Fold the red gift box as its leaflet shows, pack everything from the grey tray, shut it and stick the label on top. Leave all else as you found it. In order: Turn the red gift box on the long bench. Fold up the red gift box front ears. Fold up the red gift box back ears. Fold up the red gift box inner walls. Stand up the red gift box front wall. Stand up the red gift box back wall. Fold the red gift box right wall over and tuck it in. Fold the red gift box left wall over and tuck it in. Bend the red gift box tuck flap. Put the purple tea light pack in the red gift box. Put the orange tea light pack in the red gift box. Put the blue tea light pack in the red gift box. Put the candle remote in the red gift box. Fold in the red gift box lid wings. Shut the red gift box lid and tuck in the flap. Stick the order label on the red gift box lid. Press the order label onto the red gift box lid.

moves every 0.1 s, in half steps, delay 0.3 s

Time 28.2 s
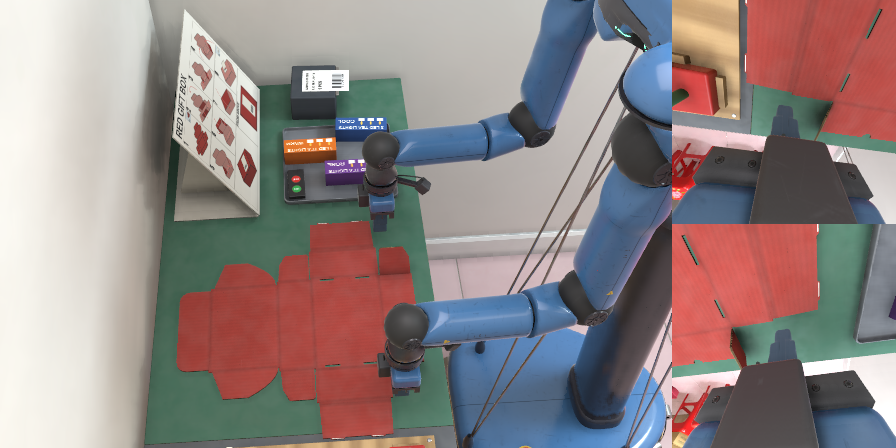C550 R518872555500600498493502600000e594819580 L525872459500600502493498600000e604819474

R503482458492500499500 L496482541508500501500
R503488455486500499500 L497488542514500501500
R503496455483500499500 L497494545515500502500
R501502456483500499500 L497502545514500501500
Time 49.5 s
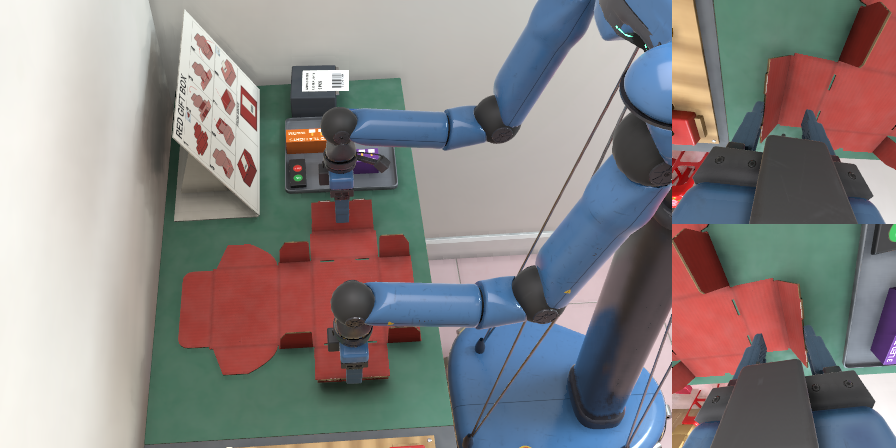C550 R497866563500600490495510599056e575815579 L502866472499600510495490599056e581815472

R503522449490500498500 L497522548510500499500
R503528458490500498500 L497528542510500499500
R502532466490500498500 L498532537510500499500
R503530473493500498500 L498532525508500501500
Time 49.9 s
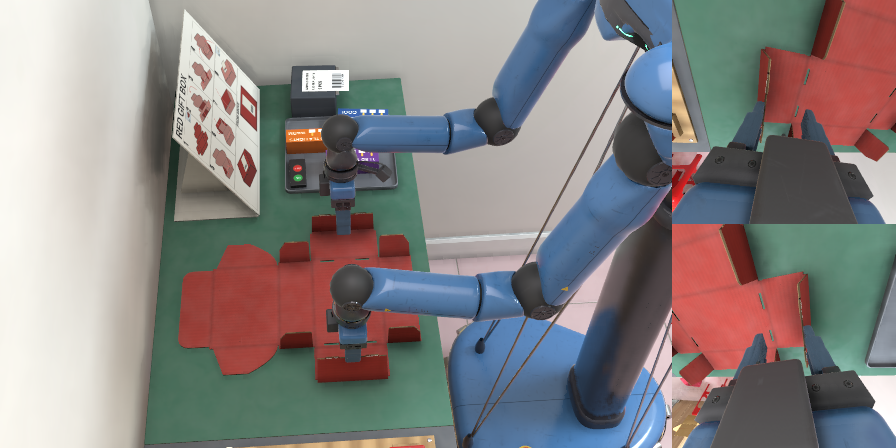C550 R497866553500599485495515599054e575814577 L501866481499599515495485599055e581815474

R500512482 L496512514
R500496506493500501500 L500496494507500502500
R499480538483500502500 L504480465515500502500
R499476559473500500500 L504474441525500502500
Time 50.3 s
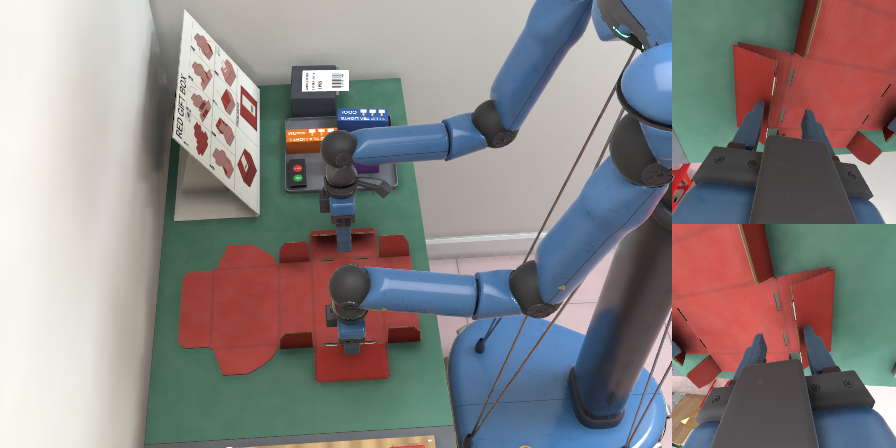C550 R498871547502598480495520598055e575815576 L501871488499598520495480598055e581815475

R497488566468500497500 L503486434533500501500
R495504561466500498500 L502504439535500501500
R496520547466500498500 L502520451534500502500
R498524531472500498500 L501524467525500502500
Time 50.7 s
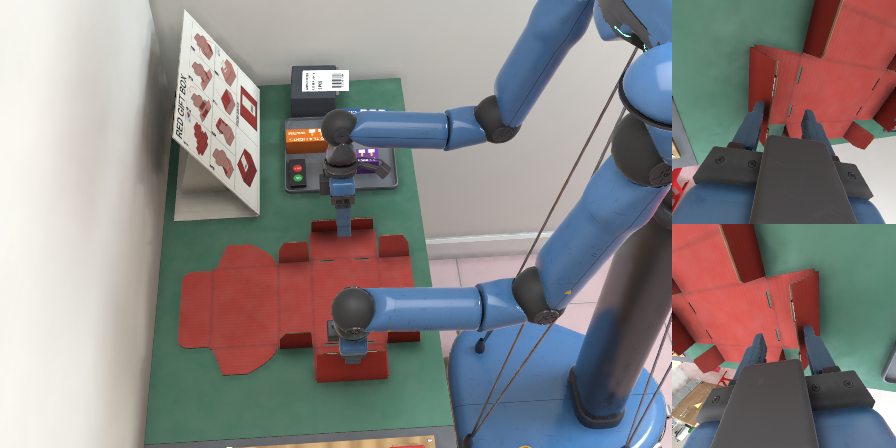C550 R497867556502594466495534594055e576815580 L501867479498594534495466594055e582815472

R500514516 L501514486514500501500
hold
hold
L501500499
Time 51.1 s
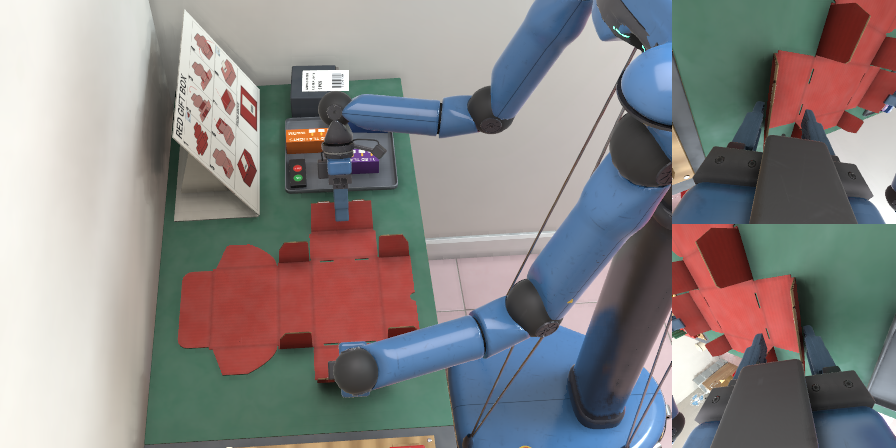C550 R496871565503584446496555584055e574814586 L501871470497584554496446584055e579813465

R499506496500500500500 L500508503
R498524489497500500500 L499524511501500499500
R498534483 L497536518
R500532482503500500500 L497532518496500501500
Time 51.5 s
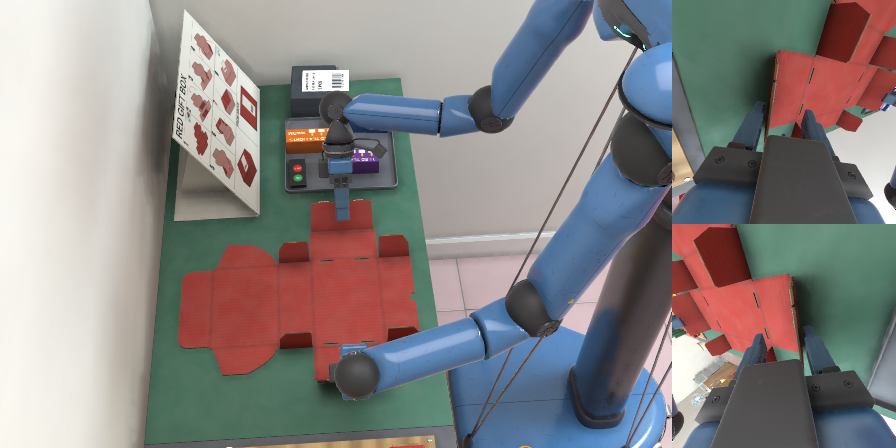C550 R497872564503584446496554584055e574814586 L502872470497584555496445584055e578813464

R501524483511500501500 L499524517487500501500
R502516485523500501500 L502516517479500500500
R502510485530500503500 L500510516472500498500
R502510485531500502500 L499510514469500498500
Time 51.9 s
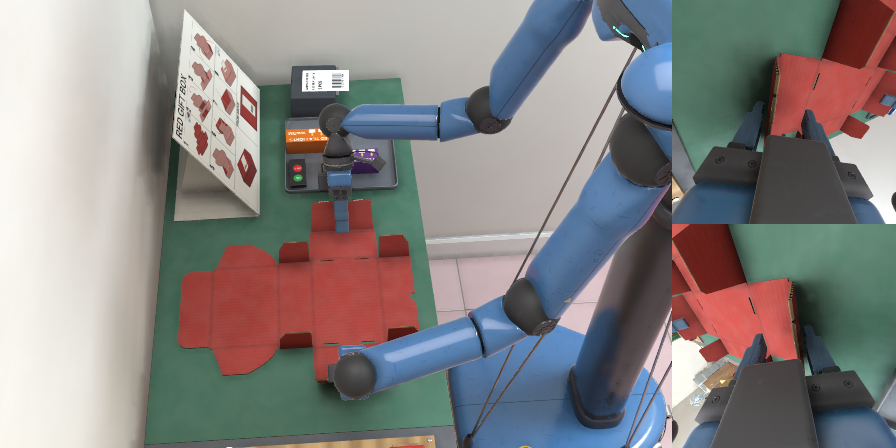C550 R496878561503584447496554584055e573814585 L501878474497585553496447585055e578813465

R501508489530500500500 L498506513470500500500
R501498492523500501500 L499498511476500500500
R501486489517500501500 L499486511483500499500
R501476486514500501500 L501476513486500499500
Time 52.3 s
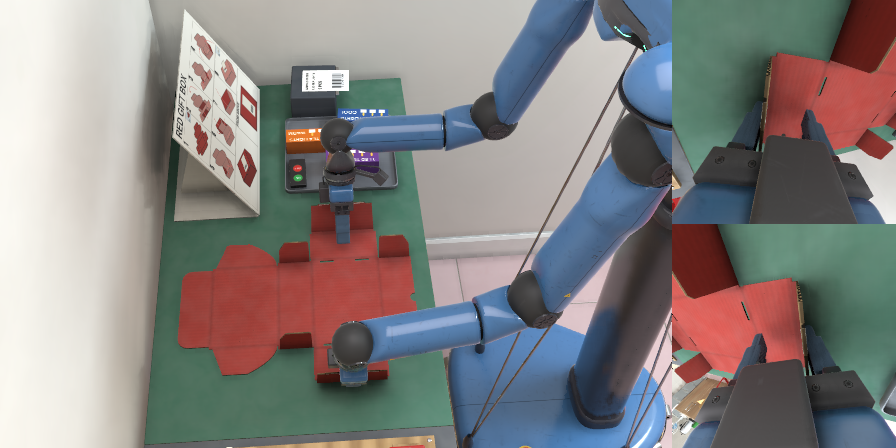C550 R497880558502595469495531595056e575815581 L501880476498595530495470595056e580814470

R501468480514498501500 L502468520487500501500
R503464473514498501500 L501464528486500499500
R502462463511500501500 L499464535489500499500
R503464455504500499500 L499466544496500498500
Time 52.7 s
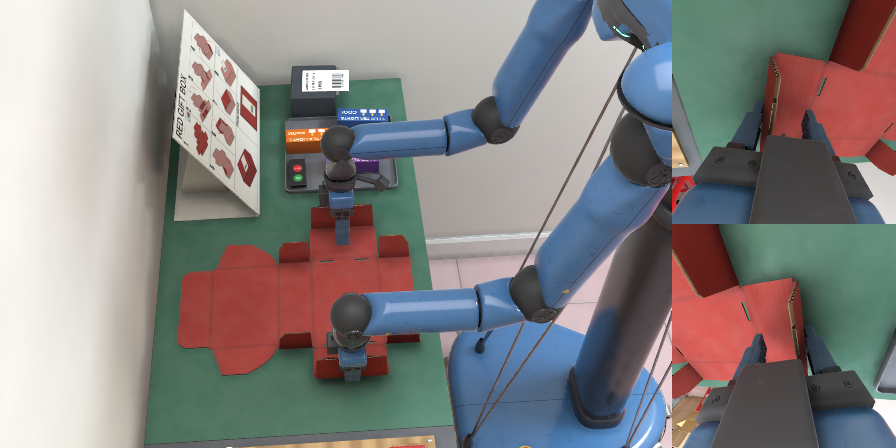C550 R497876557501599484495516599056e575815578 L501876478499599516495484599056e582815473

R503470449 L497472551
R502480445 L498480555
R503490449494498500500 L497490551
R502502469 L498502531
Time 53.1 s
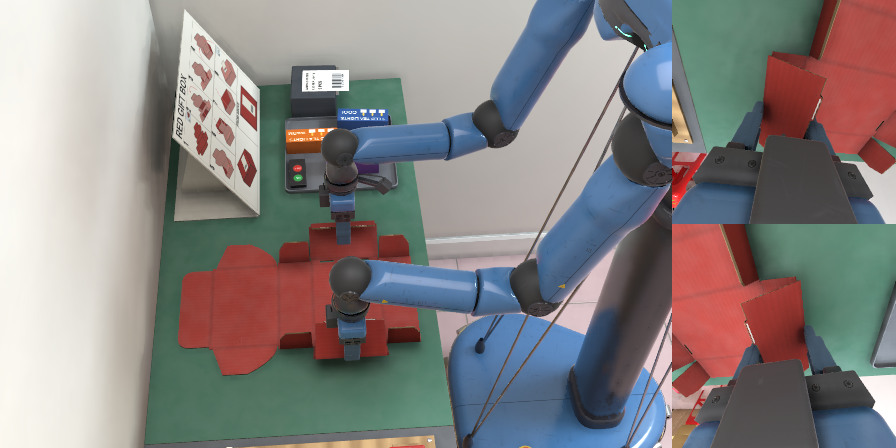C550 R497867549500600492495508600056e574814575 L501867485499600507494493600057e580814476

R500516497 L500516503
R498530528 L502528472
R497532548 L503532452
R497516554 L503516446
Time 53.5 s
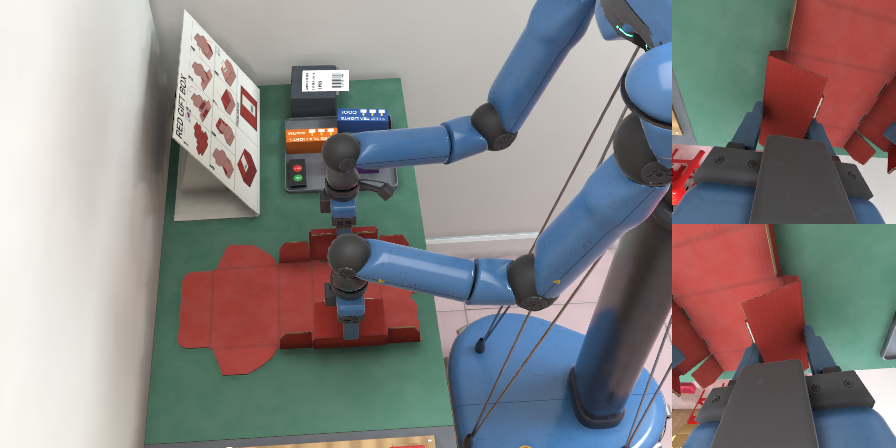C550 R498864544500600492495508600056e573813573 L501864491499600508494492600056e579814478

R499496547 L501496453
R500490527 L500490473
hold
L504498499
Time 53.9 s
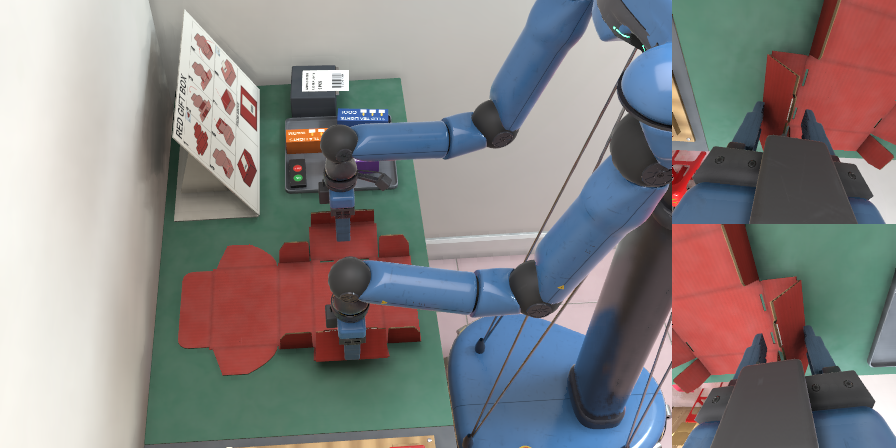C550 R497867555501600490494510599055e575815577 L501867480500600510494490599055e581815475

hold
hold
hold
R499502501 L497500500
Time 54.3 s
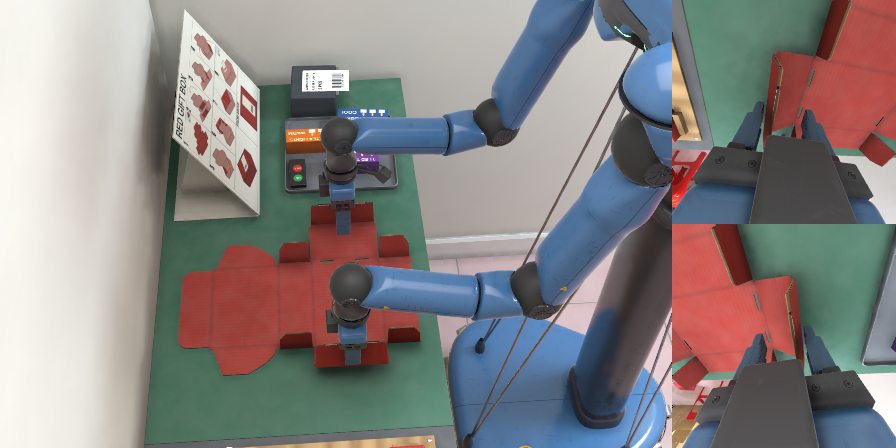C550 R497866556500599490494510599055e575814577 L501866479499599510495490599055e581815474

L497500500
R500500500
hold
hold
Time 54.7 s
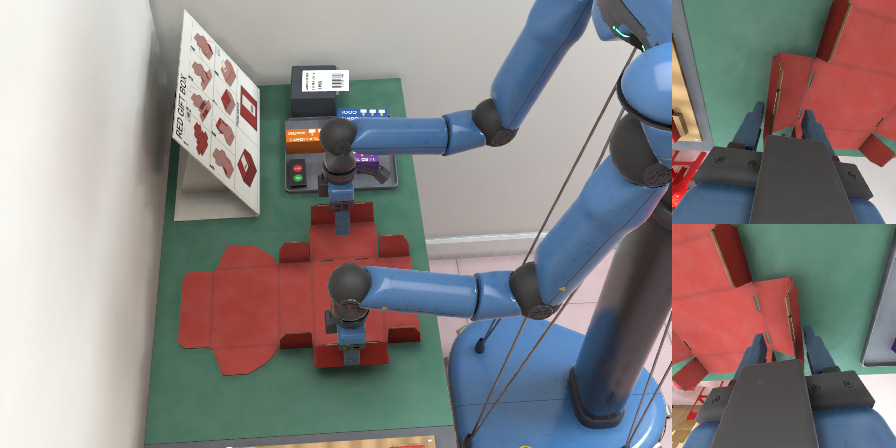C550 R497866556501599490494510599055e575814577 L501866479500599510494490599055e581815474

R546490507 L500462500495508507500
R594482513503500500500 L501424501491516511500
R613480512 L502416511489518512500
R610480504503500500529 L503432524489518512500
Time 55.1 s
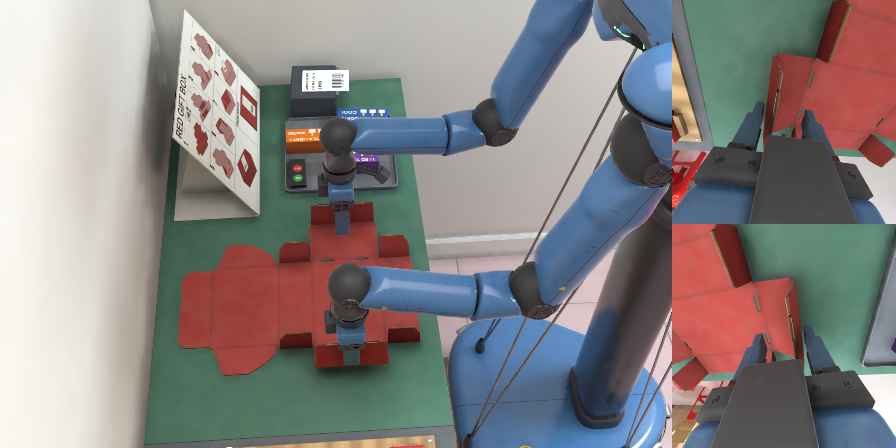C550 R500866556501599490495510599055e578815578 L500863479498600509497491600055e581815474

R601488478504500499500 L497462551489518512500
R590498447 L490492573488522511535
R576508430501500499500 L489514569491538505500
R566520423503500500500 L491524553495558497500
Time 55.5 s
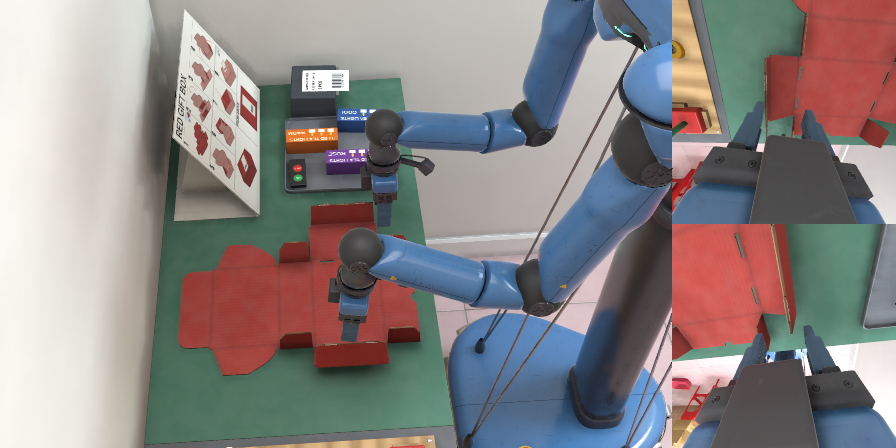C550 R524862556500600492495508600055e599819581 L501849485489599502511500599055e582815477

R541542426503500500500 L493530544498568494500
R519562437501500499500 L495532537498568494500
R504566462501500499500 L497538530496568493500
R497556487 L497542524496568493500
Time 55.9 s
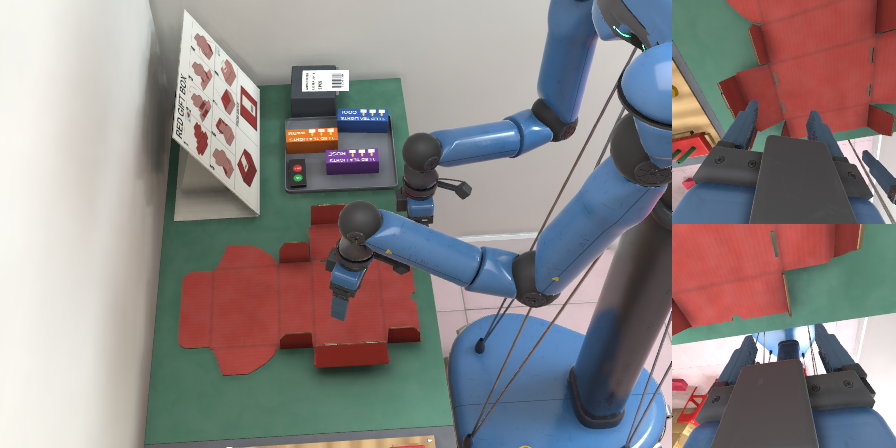C550 R537865542500600495495505600084e606819584 L498852497489599500543505590078e581815480

R496532498 L498546515496568496500
R497510500 L499550508496568496500
L501552504495566494500
L501552504495564494500
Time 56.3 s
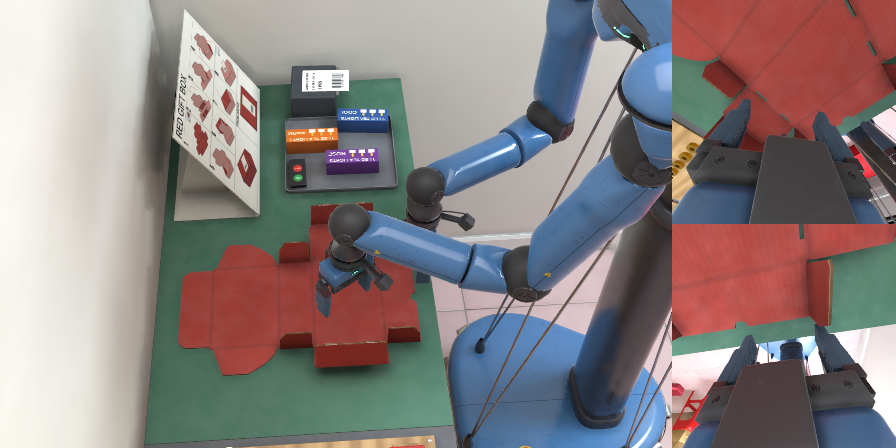C550 R537878536500600497495503600084e604819583 L498861503495600502582503557090e578813482

L500552506497546497500
L500552506499522499500
L500542503500508500500
L500530503
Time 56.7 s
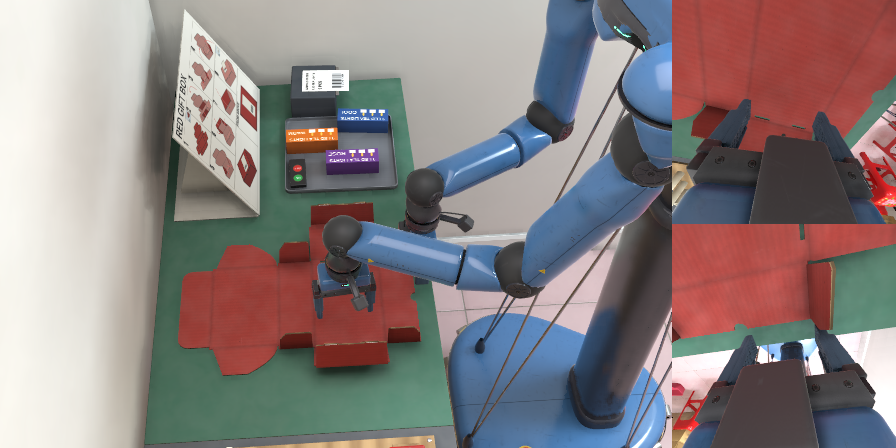C550 R537878536500600496495504600084e603819583 L498873504500600500599500511090e575812483

L501524501
L500522500
L499524499
L501530499
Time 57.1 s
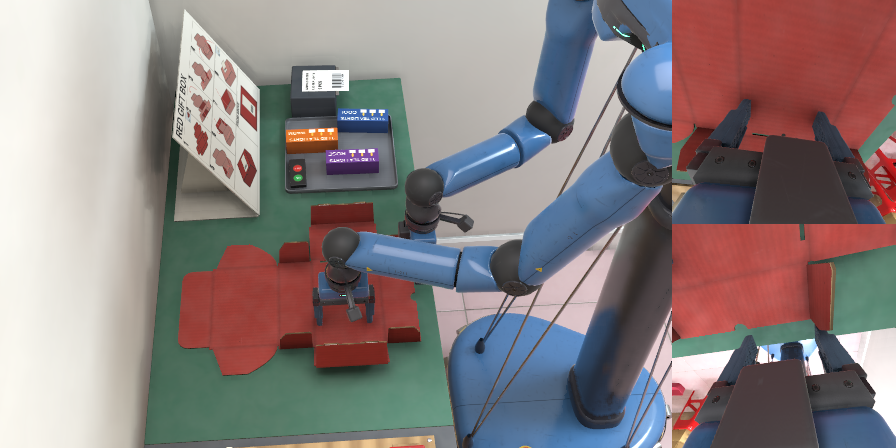C550 R537878536500600496495504600084e603819583 L498882505500600500600500505090e574812484

L501532499
hold
hold
hold
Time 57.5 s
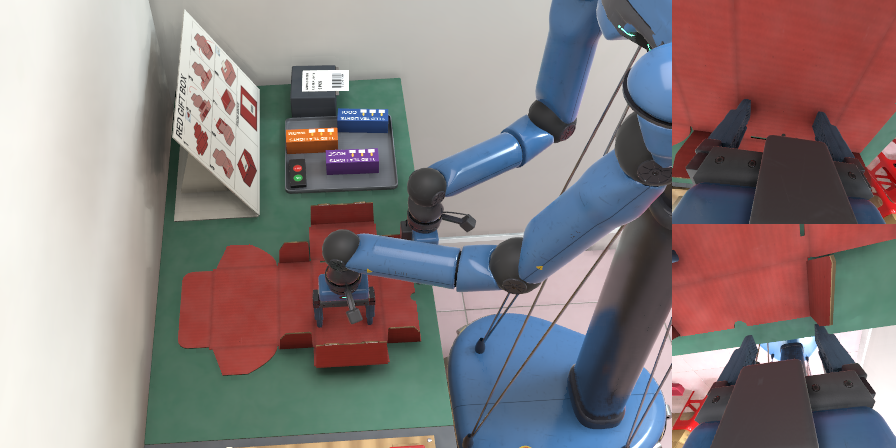C550 R538878536500600496495504600084e604819583 L498883505500600500600500505091e573811484

hold
R492500499
hold
hold
hold
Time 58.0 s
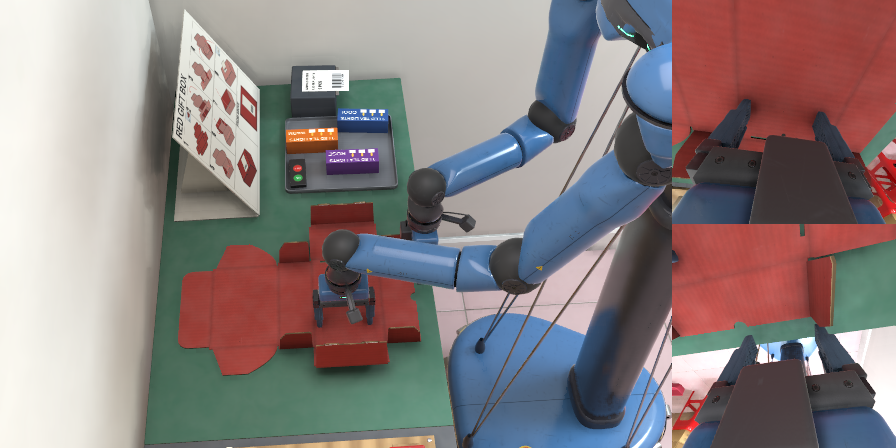C550 R538878536500600496495504600084e603819583 L498883505500600500600500505091e573811484

R489498499
R485494498
R483484499
R483476499
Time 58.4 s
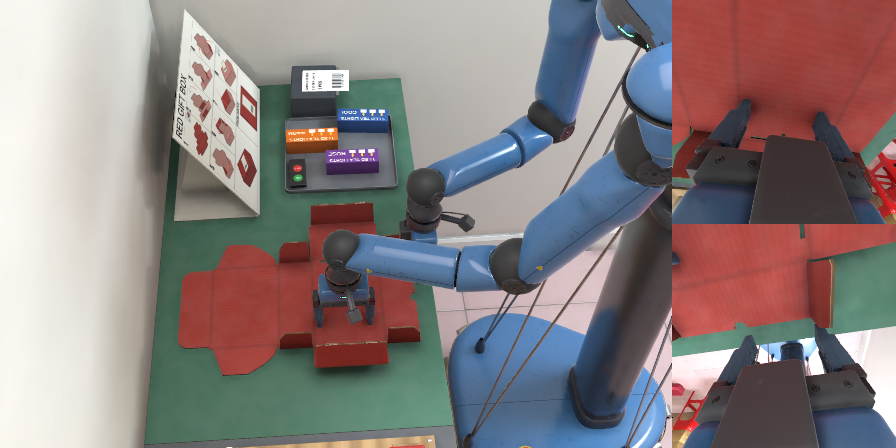C550 R537878536500600496495504600084e603819582 L498883505500600500600500505091e573811484

R476474497
R469474498
R460476498497498500500
R455482497494498500500
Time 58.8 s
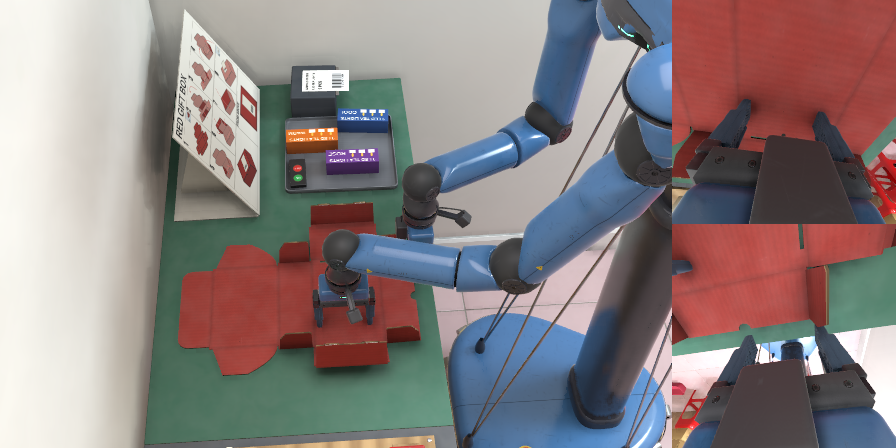C550 R535873536500600496495504600084e601819581 L498883505500600500600500505091e573811484

R449486497493498501500
R448490495
R448494495493498501500
R449500497
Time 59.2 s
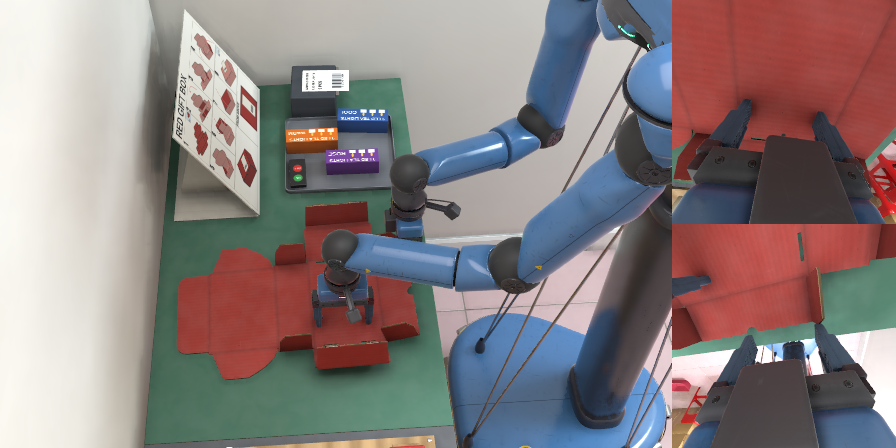C550 R528868536501600493495507600084e596819578 L497883505500600500600500506089e572811485

R452508497494490502500
R456514499494486502500
R470520500494488500500 L506532498
hold
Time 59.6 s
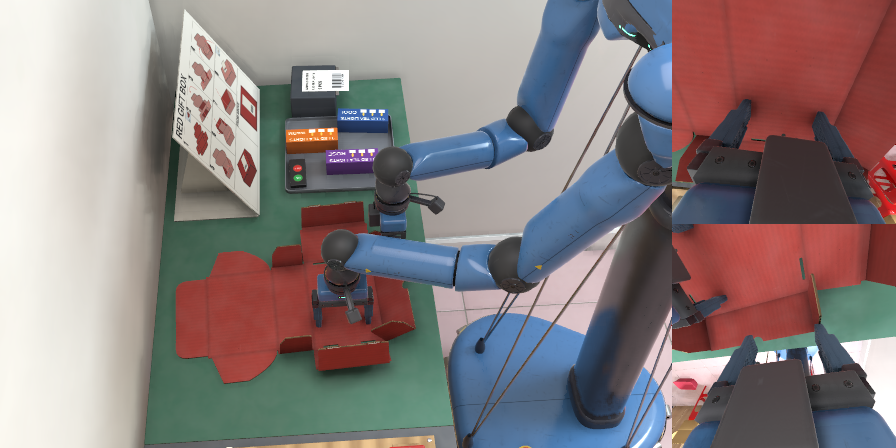C550 R521864535501600492496508600084e591818576 L497883505500600500600500506089e572810485

hold
hold
R493526501493476498500
R490526504490458498500
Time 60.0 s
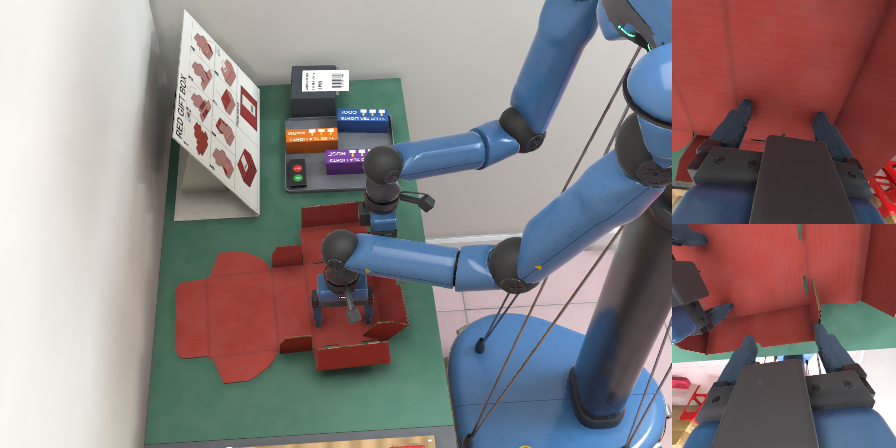C550 R517863535499600492491508599084e587817574 L497883505500600500600500506089e572811485

R488526505490454498500
R487528506492458499500
R481532503495474497500
R475534498500490494500
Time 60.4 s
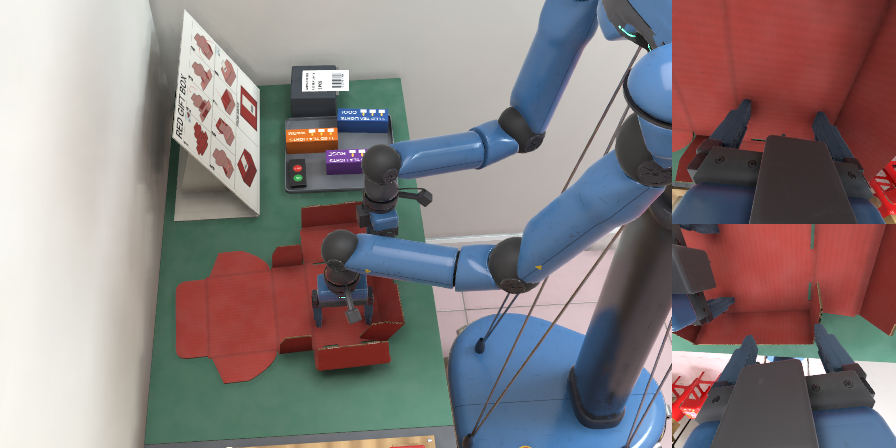C550 R515863535499600491472509596083e586817574 L497883505500600500600500506089e572811485

R476534497505498493500
R482532497509500495500
R492532499513500497500
R497530500516500497500
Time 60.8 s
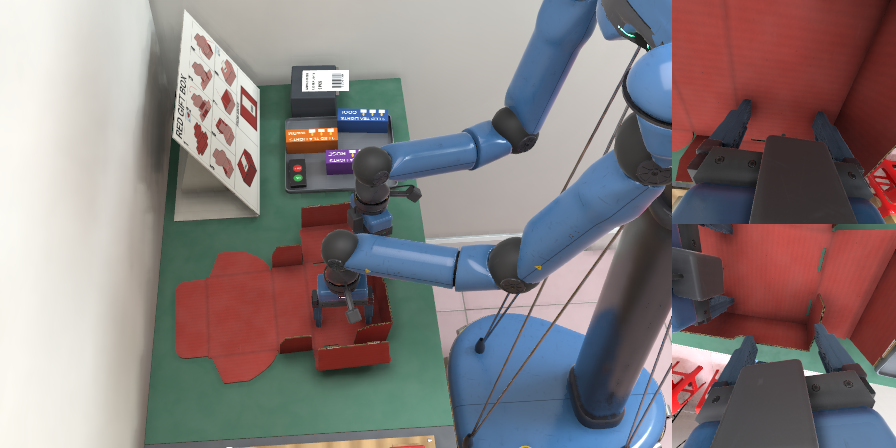C550 R510865535498600492457506590084e583816573 L497883505500600500600500506089e572811485

R497532500514502498500
R496534501508502501500
hold
R496532501
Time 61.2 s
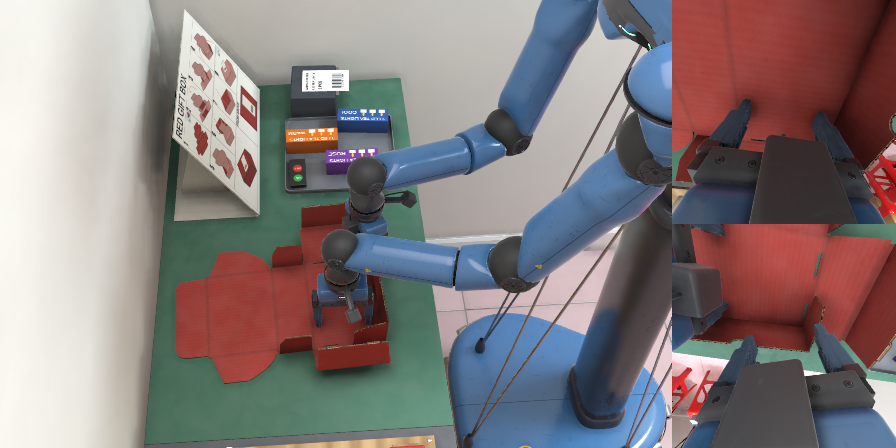C550 R509866535500600501456499590083e579815570 L497883505500600500600500506089e572810485

L504528496
L498504489500500500500
L489476478
L467460475500498500500
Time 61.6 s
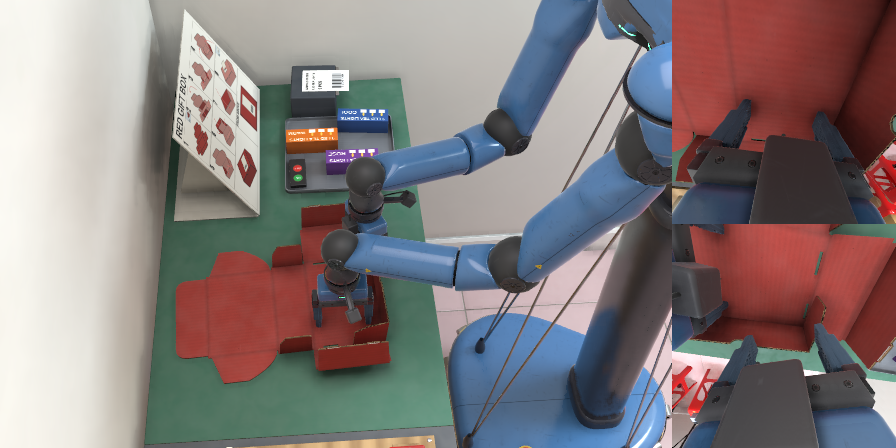C550 R509866535501600501456500590083e579815570 L497883505500600500600500506089e572811485

L452466479500496500500
R499532501 L437484481
L429498483500498500500
L423504483500496500500
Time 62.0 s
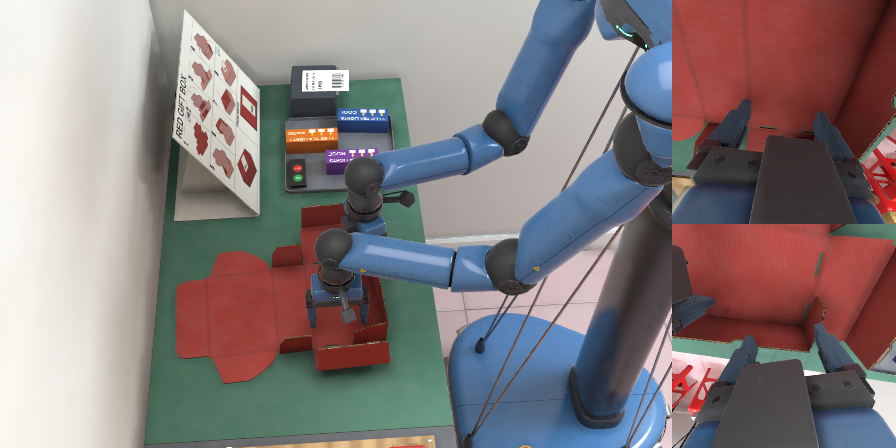C550 R509866535501600500456500590083e579815570 L493877501500600500600500507090e571810484

L425508478500496500500
L447508461
L473508446500498500500
L493510447500496500500
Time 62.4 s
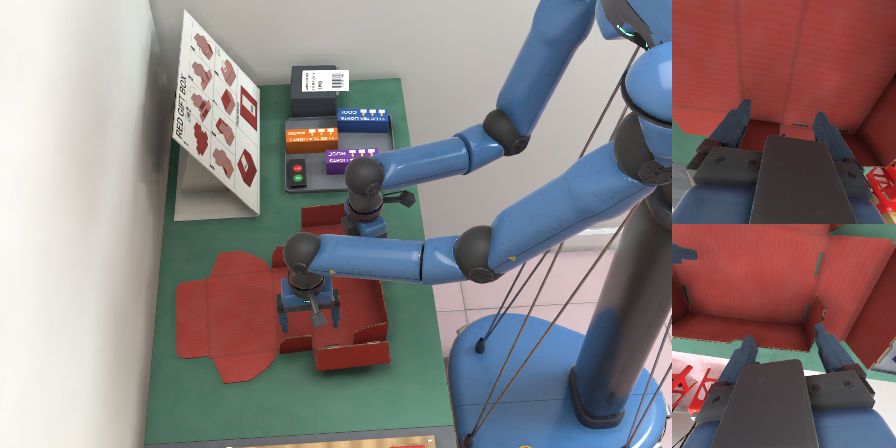C550 R509866535501600500456500590083e579815570 L479876497500600500600500510090e557802484

L500508460
L507510478
L510510494
L508506501500500500500
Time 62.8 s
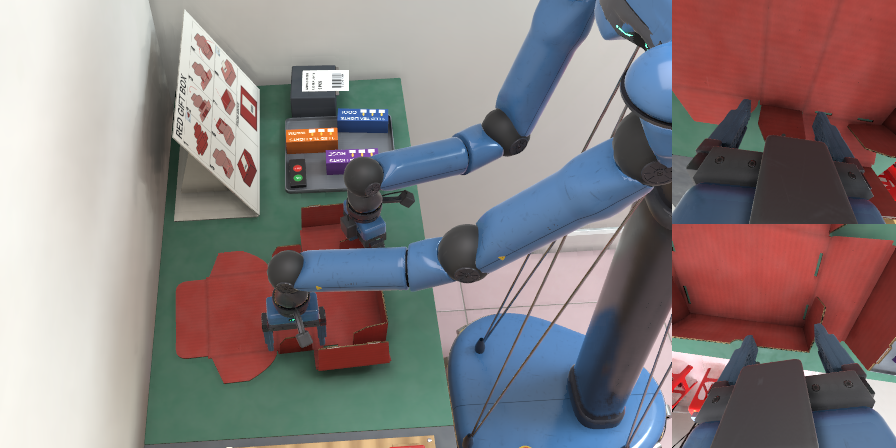C550 R509866535501600500456500590083e578815570 L474877487500600500599500512090e550797481

L507498502
L507488502
L507480502
L517478501
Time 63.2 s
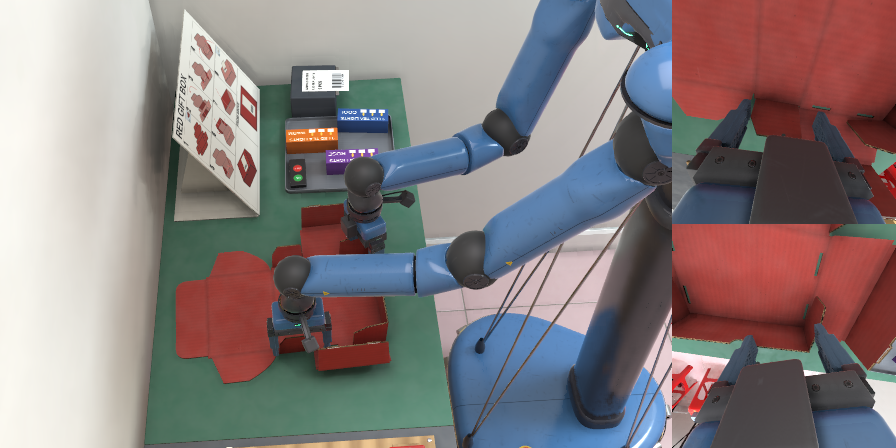C550 R509866535501600500456500590083e578815570 L477878486500600500599500512090e553800479

L523478501
L530484503
L537490502500500497487
L542494503
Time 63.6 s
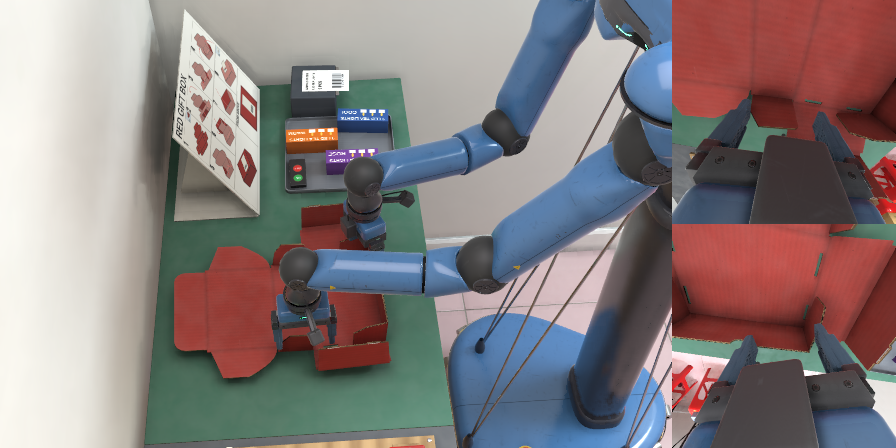C550 R509866535501600500456500590083e578815570 L479872487498600500599502512091e558803479

L544498504500500494475
L540504502
L534512502501500492500
L527514500
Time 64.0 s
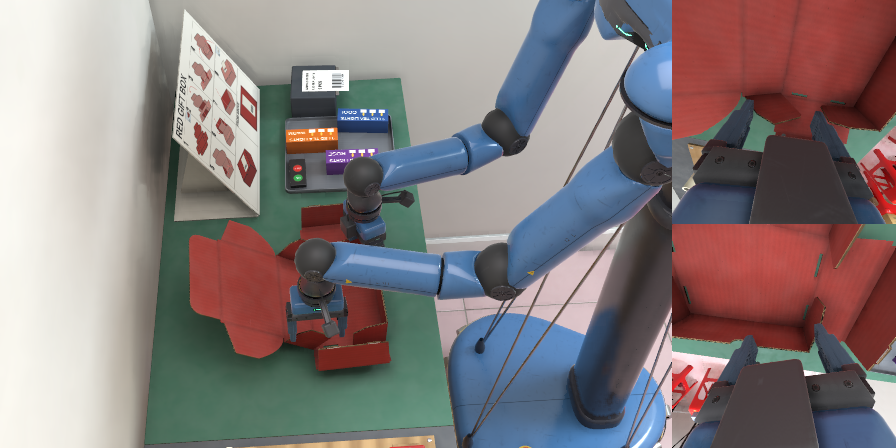C550 R509866535501600500456500590083e578815570 L485867487496600499599504512076e566808479

L521514500
hold
L504514499
hold
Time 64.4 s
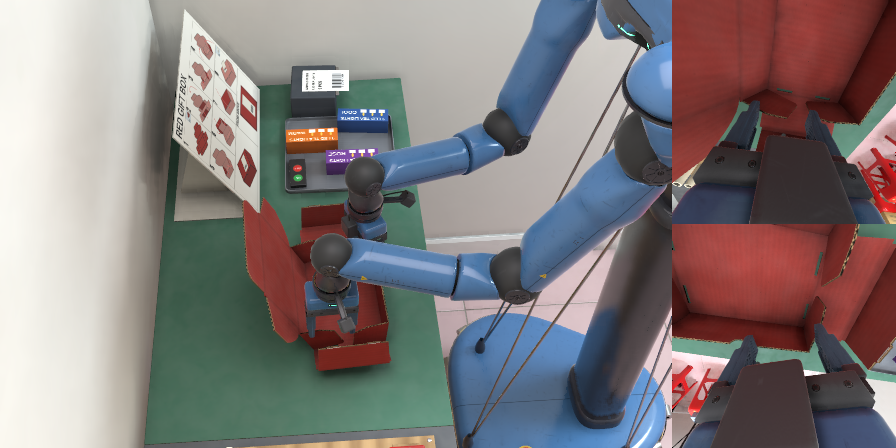C550 R509866535501600500456500590083e579815570 L492865488497600499599503512067e573811479

hold
R494532500 L510516499502500485500
R492532499 L520516501503500476500
L524520503503500479500
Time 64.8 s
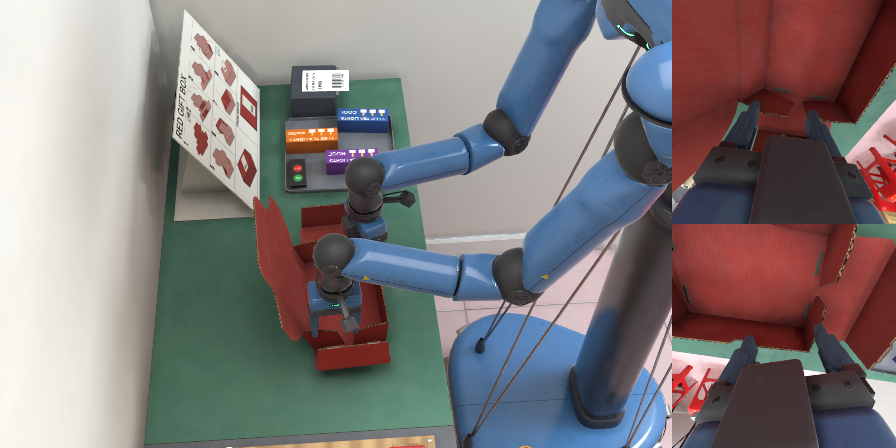C550 R509866535501600500456500590083e578815570 L493865488497600499599503512067e573811479

L520524501
L511526501501500501500
R496526501508504503511 L504528499498500510500
R490490506504510504500 L501526499498502507500
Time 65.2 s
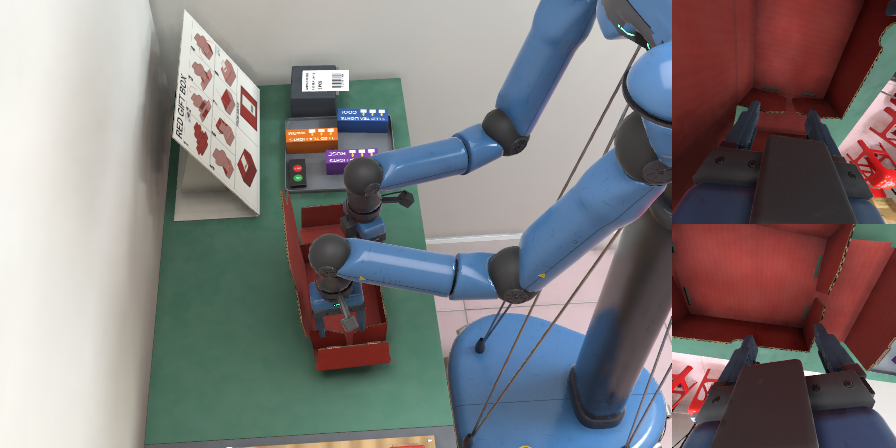C550 R508866535501600500456500590083e578815570 L497866489507600501599493512066e571811479

R479450516498518507500
R459432539490526509500 L501522499
R445446562484530509500
R439468578481532509500
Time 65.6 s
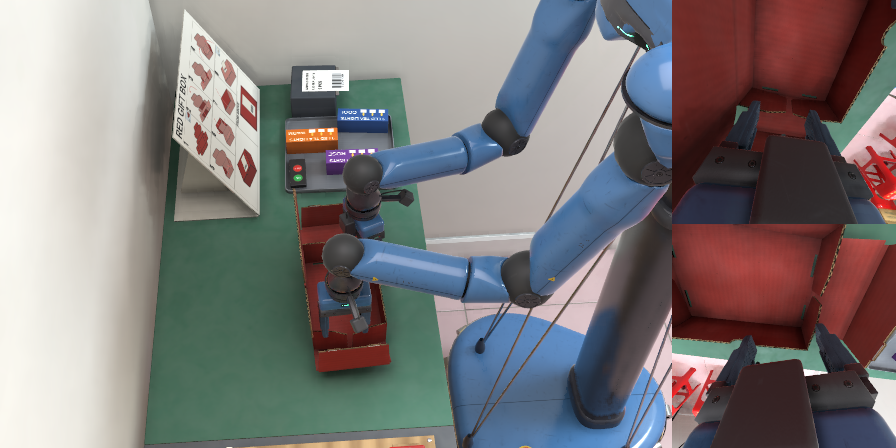C550 R507863536500600500460500592093e578815570 L498867489499600500599501512066e577813479

R438490581481532506500
R456532550490520495500
R477568510499504487500
R491584492502498485500
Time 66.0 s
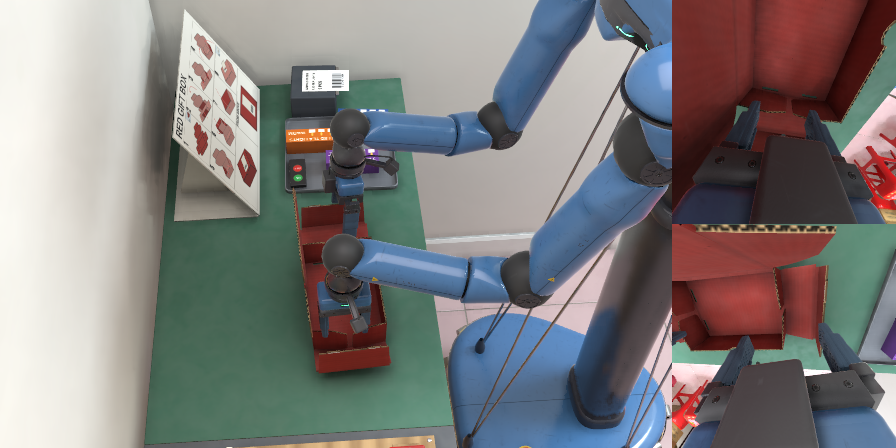C550 R495852552492599486485513598094e575814576 L498867489499600500599501512066e577813479

R496584490502500487500
R499568493
R499548496
R497526497
